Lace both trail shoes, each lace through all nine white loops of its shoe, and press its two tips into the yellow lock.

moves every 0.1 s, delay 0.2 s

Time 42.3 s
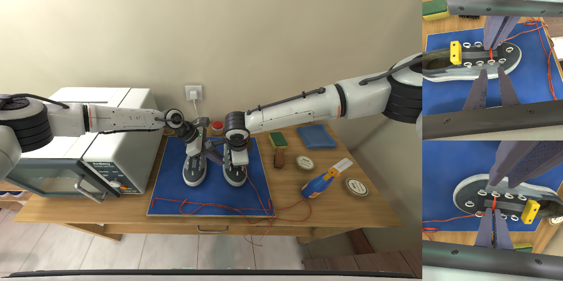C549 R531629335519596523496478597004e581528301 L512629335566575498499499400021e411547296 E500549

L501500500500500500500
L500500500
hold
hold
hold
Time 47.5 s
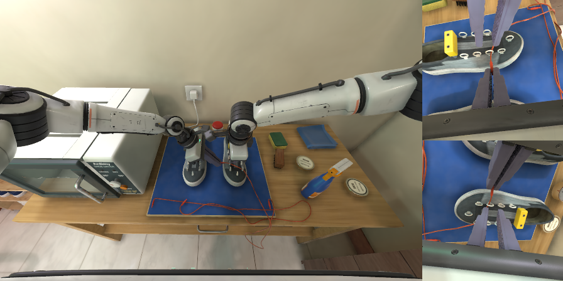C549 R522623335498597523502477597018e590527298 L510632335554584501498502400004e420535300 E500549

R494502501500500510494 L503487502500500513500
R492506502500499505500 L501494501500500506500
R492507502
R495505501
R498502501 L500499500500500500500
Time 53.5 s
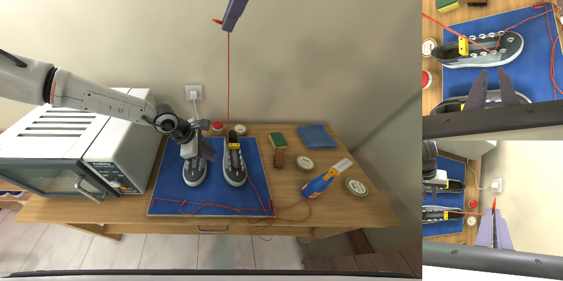C549 R510519353475578557509443582004e591490282 L505620334550585515503515401021e417518298 E500549

R500500500
hold
hold
hold
hold
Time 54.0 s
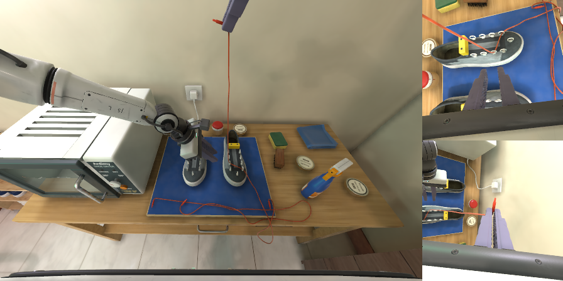C549 R510519353475578557509443582004e591490282 L505620334550585515503515401021e417518298 E500549

hold
hold
hold
hold
hold
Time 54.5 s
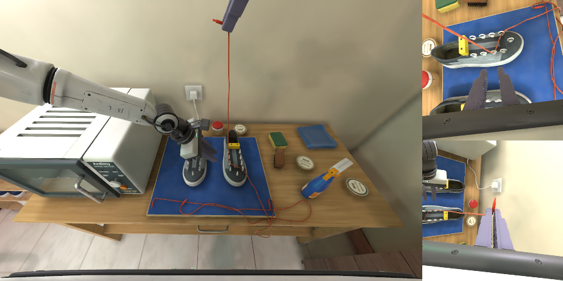C549 R510519353475578557509443582004e591490282 L505620334550585515503515401021e417518298 E500549

hold
hold
hold
hold
hold
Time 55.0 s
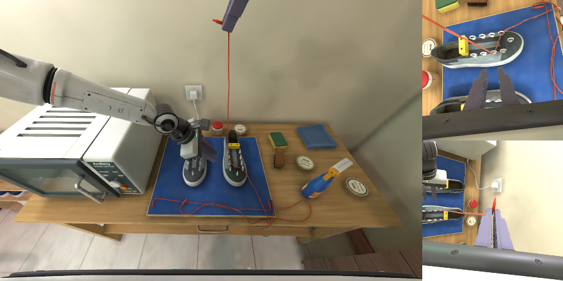C549 R510519353475578557509443582004e591490282 L505620334550585515503515401021e417518298 E500549

R526505501497500498500
R552511502494501495500
R563513501492501495500e529511490
R562513500492501494500e526509488
R559514498493501493500e524510489
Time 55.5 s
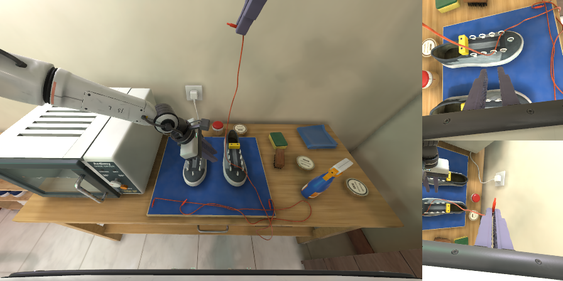C549 R525522354478582553507447585004e600494279 L505620334550585515503515401021e417518298 E500549

R558517494493501494500e524511488
R554521485495501496500e531515481
R548525477497500498500e536520475
R539531471
R528539471
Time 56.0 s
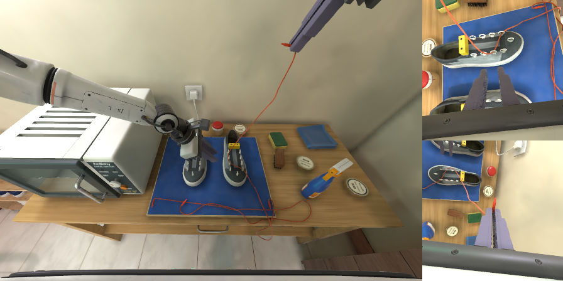C549 R557532349487589543504457590004e617502269 L505620334550585515503515401021e417518297 E500549

R511547479502501500500
R496553488504500501500
R486555499505500501500e508518495
R482554509504500502500e501513505
R483550521503500501500e494511517
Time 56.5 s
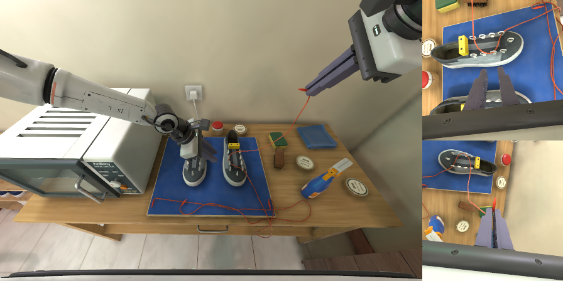C549 R565554338487588546504454589004e629515259 L505620334550585515503515401021e417518298 E500549

R486547531e488510526
R490542540e485510529
R493540543500500501500e482510529
R492544535500499502500e482512526
R489550523499499503500 L502499501499500500500
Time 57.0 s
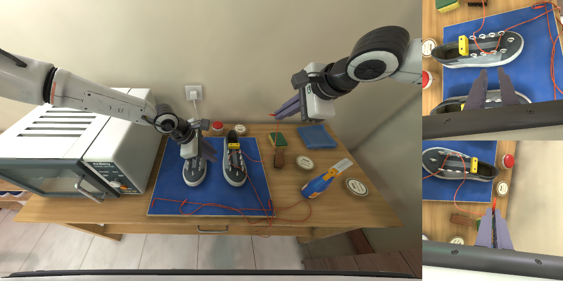C549 R557582351486586550505451587004e624521269 L505620334550585515503515401021e417518298 E500549

R486553504496498505500 L514498505498499502500
R485554487494497508500 L526498510496497505500
R486554478494497509500 L532497511495497506500
R487552474495497509500e504523496 L531499510496497506500
R490545472497496510500e508519491 L527504507497497505500
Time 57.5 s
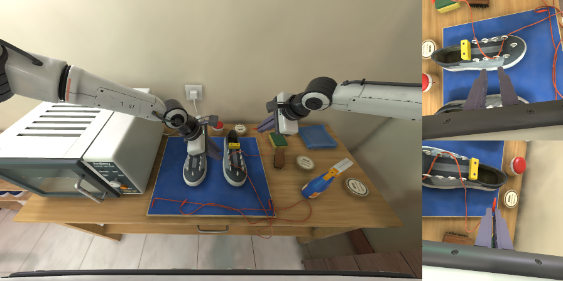C549 R550612357475587542506458590004e619534279 L513619337545588512506511401021e428519301 E500549

R493536472500496511500 L523507505497497504500
R489525479501498509500 L518509502497498504500
R485515487500499505500 L513508501498498503500
R489508494500499502500 L506507500
hold
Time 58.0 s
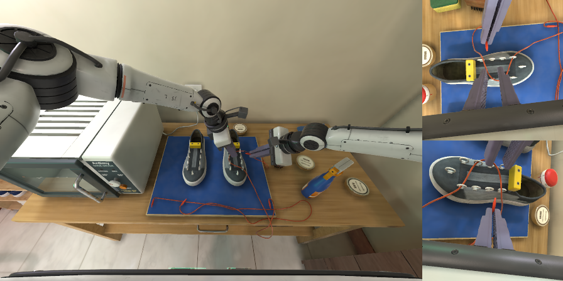C549 R543632344458582538507461592004e622543275 L526621340537593508509505401021e443524303 E500549

hold
hold
hold
hold
hold
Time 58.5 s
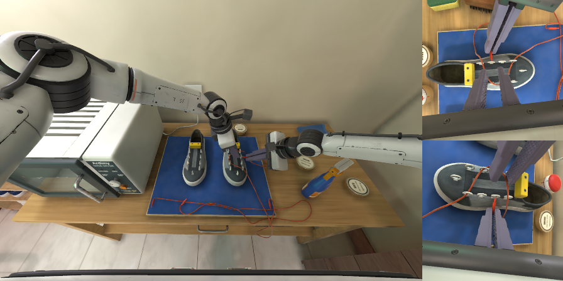C549 R542633343457582538507461592004e622543275 L527622340536593508510504401021e444524303 E500549

Le496504501
Le490514502
Le488520502
Le489525502
Re500500500 Le489526500
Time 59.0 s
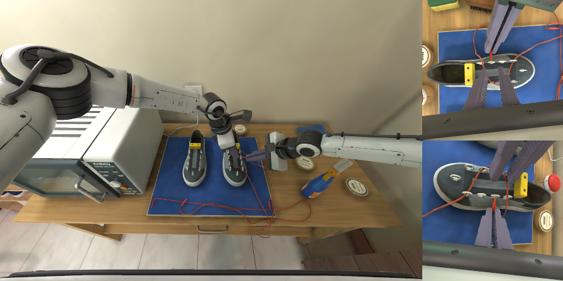C549 R542634343457582538507461592004e621543275 L527623340536593508510504401021e442528303 E500549

Le489528499
Le491527498
Le494528497
Le497529496
L501501500500500501491e502526496
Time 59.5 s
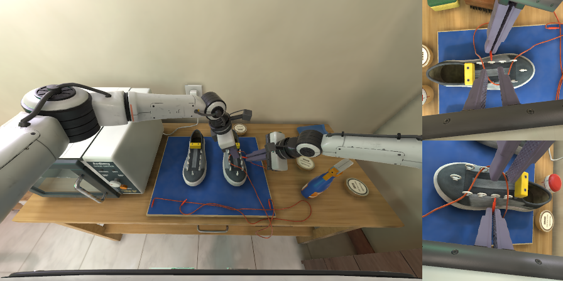C549 R542634343457582538507461592004e621544275 L527623340536593508510504401021e436545303 E500549

R497500500 L501502501500500508500e518510499
R495499500 L502504500501500515500
R495498500500501500500 L503504500501500518500
R495497499 L503504501500500518500
R494497499500500500500 L503504501500500518500
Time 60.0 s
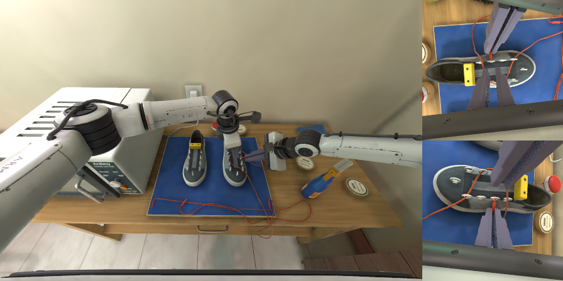C549 R540634343458582538508461592004e621544276 L527625340518598508509506401012e448549302 E500549

R494497500 L502504501501500517500
R495497500 L502504501501500511500
R495498499 L502506501
R496499500 L502508501
L502508501
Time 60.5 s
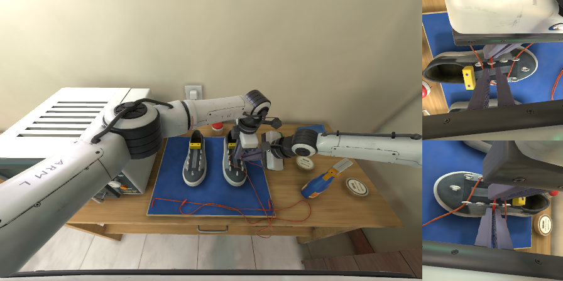C549 R537633342458582538508461592004e620544276 L528627341495600508508508401012e467547298 E500549

hold
L501501500
hold
L501500500500500500487
hold
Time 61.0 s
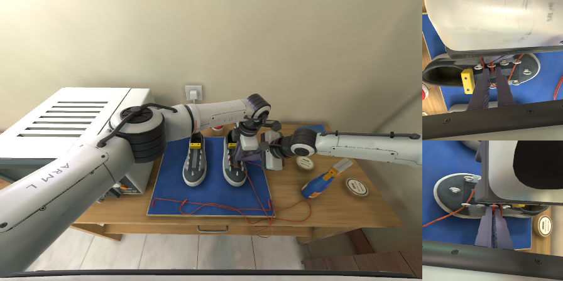C549 R537632342458582538508461592004e620544277 L529629341495600508507509401012e470549297 E500549

hold
hold
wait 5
R500500500500500500510
R500500500500500500507
hold
